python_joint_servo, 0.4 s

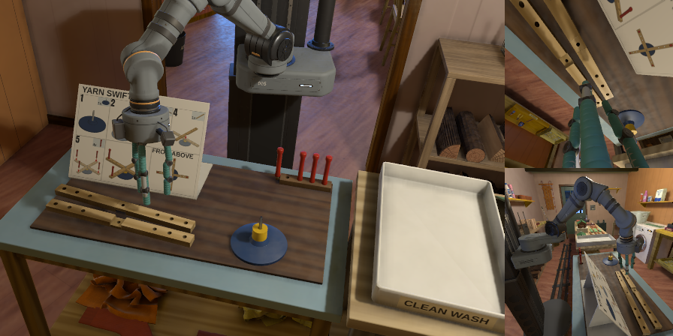R joints 6 36 41 92 2 47 32, 580 -282 117, 20 3 -98, -97 12 -20, 57. Torso joints 714. Base. Camera 1429 -83 820, -81 3 -59, 0 100 6
arm.servo_j([0.108, 0.629, 0.720, 1.605, 0.039, 0.816, 0.556])
arm.gripper.move(0.057)
torso.move(0.714)
base.move(0.000, 0.000, 0.000)

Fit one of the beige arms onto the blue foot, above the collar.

arm.servo_j([0.305, 0.486, 0.958, 1.237, -0.181, 1.038, 0.647])
